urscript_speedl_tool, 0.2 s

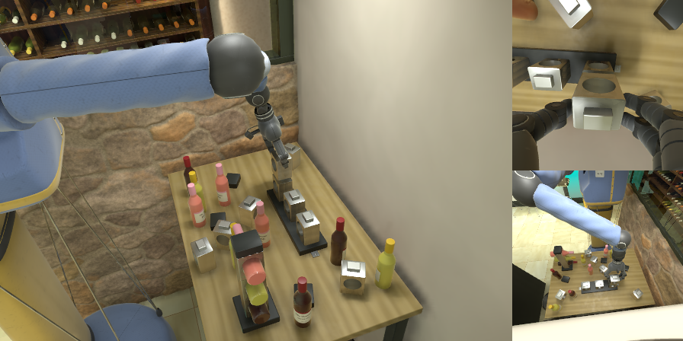R 21 804 1112, 23 97 8, -30 -1 95, 62, tips 0 -42 176, 15 42 178, -15 42 178. Base. Camera 1010, -5 61 79, 100 8 0

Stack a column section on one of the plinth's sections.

speedl(in_tool([0.003, -0.004, 0.020, 0.00, 0.00, 0.00]), a=5)
rq_move(176)
set_thumb([0.000, 0.000, 0.000])
set_index([0.000, 0.000, 0.000])
set_middle([0.000, 0.000, 0.000])
set_base([0.000, 0.000, 0.00])
